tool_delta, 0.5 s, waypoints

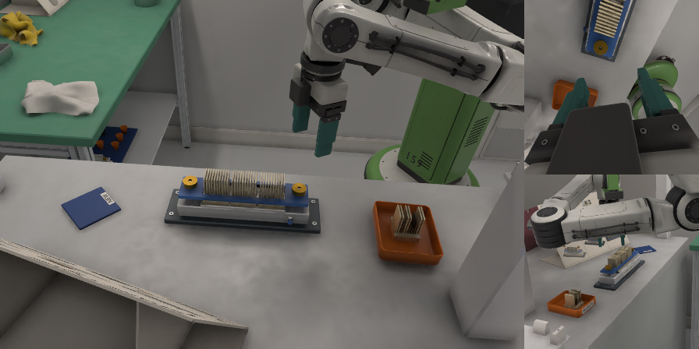R 106 431 615, -1 100 -1, -43 0 90, 70. Base. Camera 608, 3 65 76, 100 -4 0

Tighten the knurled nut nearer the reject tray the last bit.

R493505491500500500500
